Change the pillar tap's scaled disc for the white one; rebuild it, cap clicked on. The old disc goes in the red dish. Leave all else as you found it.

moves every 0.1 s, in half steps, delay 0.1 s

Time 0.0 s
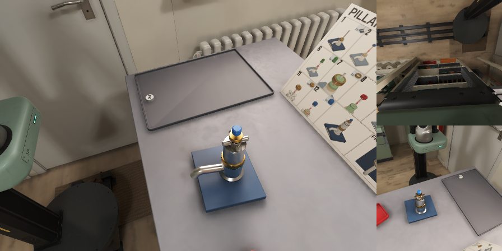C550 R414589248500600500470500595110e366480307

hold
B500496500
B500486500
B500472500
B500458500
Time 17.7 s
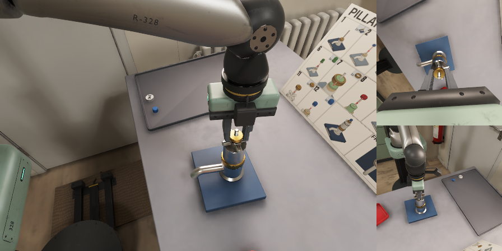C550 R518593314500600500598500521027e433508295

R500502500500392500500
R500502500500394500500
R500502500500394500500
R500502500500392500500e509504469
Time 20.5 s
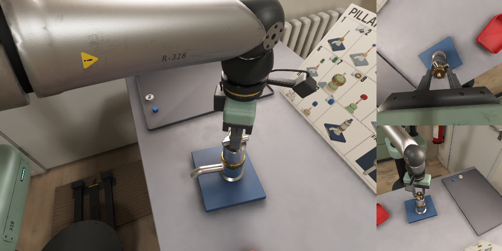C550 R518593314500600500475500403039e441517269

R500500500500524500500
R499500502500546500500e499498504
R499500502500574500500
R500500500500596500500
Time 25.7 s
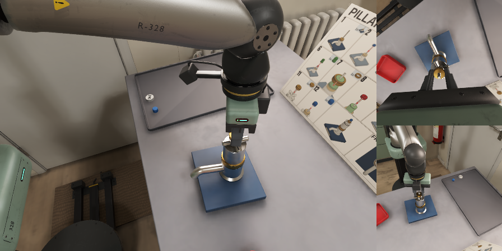C550 R517592314500600500492500600027e435510285

R502500501500394500500
R502500501501394498500
R502500501500394500500
R501500502500394500500e509510469
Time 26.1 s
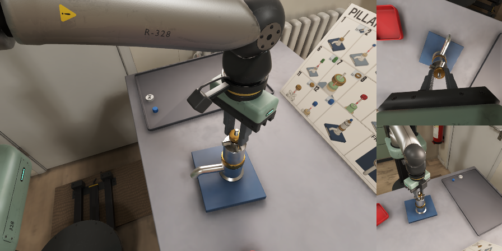C550 R517592314500600500422500563027e437511281

R499500502502394501500
R499500502502394501500
R499500502502394501500
R499500502502394501500
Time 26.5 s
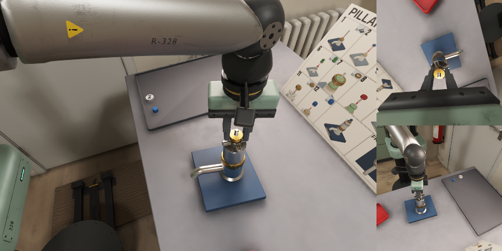C550 R518592314500600500401500487027e438513275

R499500502500394500500
R499500502500392500500
R499500502500396500500
R500500500500416500500
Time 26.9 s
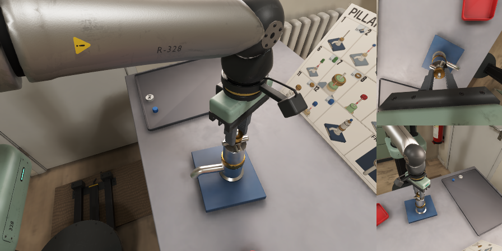C550 R518592314500600500441500419027e440516271

R500500500500440500500
R500500500500468500500
hold
hold
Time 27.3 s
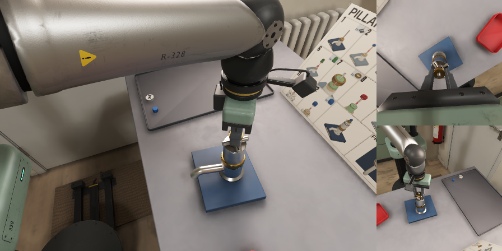C550 R518592314500600500475500403027e441517269

R499500502500500500512
hold
R500500500
hold
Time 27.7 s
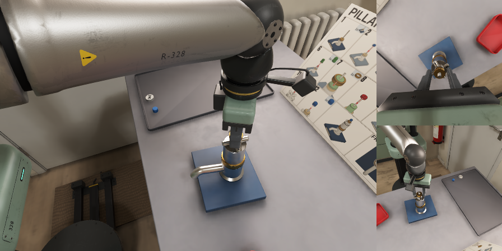C550 R518592314500600500475500403039e441517269

R501500498500504500500
R500500500500524500500
R500500500500546500500e499500504
R500500500500574500500
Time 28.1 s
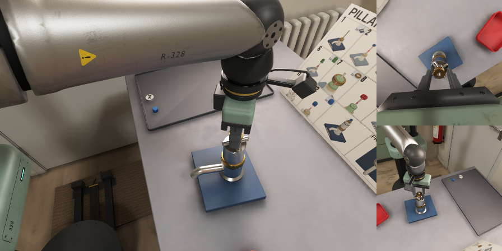C550 R518592314500600500463500407039e440517270

R500500500502596501500
R499498502500604500500
R500500500499606502500
R500500500500606500500
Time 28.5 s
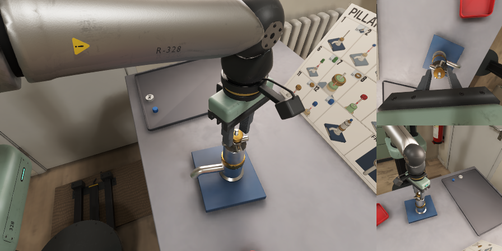C550 R518592314500600500411500454039e439514274

R500500500500606500500
R498500499500606500500
R500502500500606500500
R500498500500606500500
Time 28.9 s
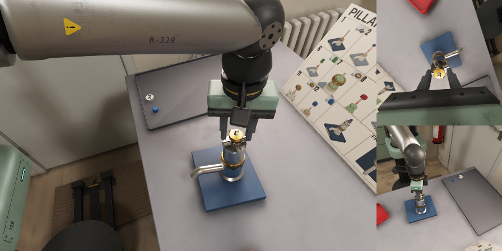C550 R518592314500600500406500533039e437511280

R500498500500606500500e495494517
R500500500500606500500
R500502500500606500500
R499500502500606500500
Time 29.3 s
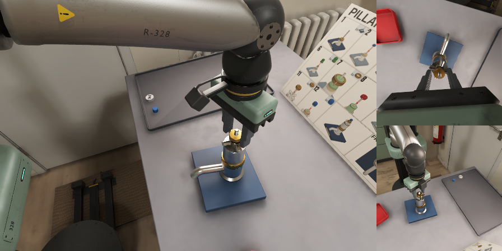C550 R518592314500600500459500591039e435510284

R500500500500606500500
R501500498500606500500
R500500500500606500500
R500500500500606500500
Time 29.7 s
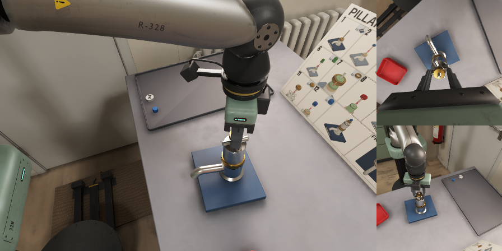C550 R518592314500600500539500592039e434509290

R500500500500606500500
R500500500500606500500
R500500500500606500500e495498517
R500500500500606500500
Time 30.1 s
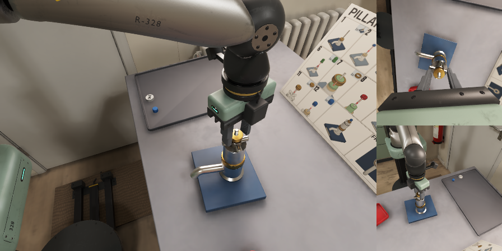C550 R518592314500600500593500536039e433508295

R500500500500606500500
R499500502500606500500
R500500500500604500500
R500500500500584500500
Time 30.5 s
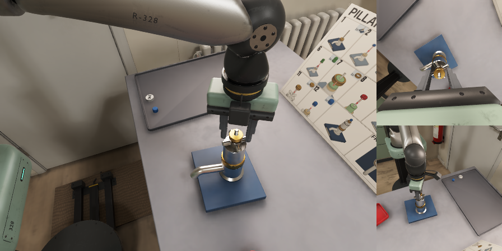C550 R518592314500600500590500457039e432509300

R500500500500558500500
R500500500500532500500
hold
hold
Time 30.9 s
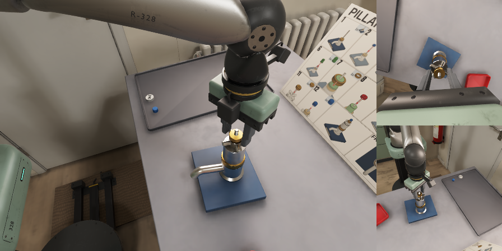C550 R518592314500600500567500426039e431509302

R500500500500498500461
hold
hold
hold
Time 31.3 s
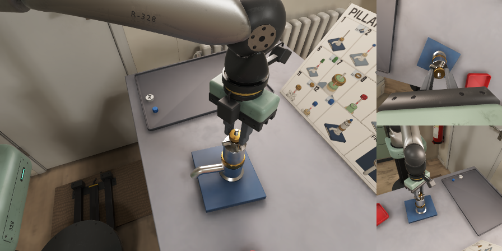C550 R518592314500600500568500427027e431509302

R500500500500496500500
R500500500500478500500
R500500500500454500500
R500500500500426500500
